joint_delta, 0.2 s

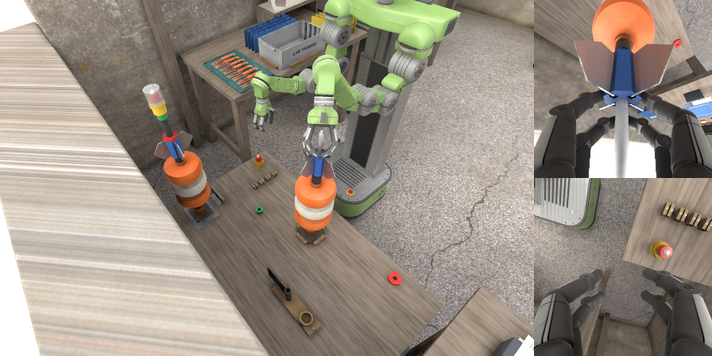R joints 5 -9 76 51 109 160 86, 511 -239 192, 0 -1 -100, 95 31 0, 54, tips 18 -35 146, 18 35 147, -18 34 147, -18 -35 146. L joints 1 51 55 35 32 -144 -6, 693 305 522, 42 40 -81, -69 73 0, 43, tips 18 28 146, 18 -30 147, -18 -6 140, -18 7 140. Torso joints 551. Base. Camera 1220 750 1235, -37 -52 -77, -78 63 -6

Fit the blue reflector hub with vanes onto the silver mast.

R500499500502500500500501i500500500m500500500r500500500 L500468507517494509497485t500481494i499528491m500502499r500499500 B500500500
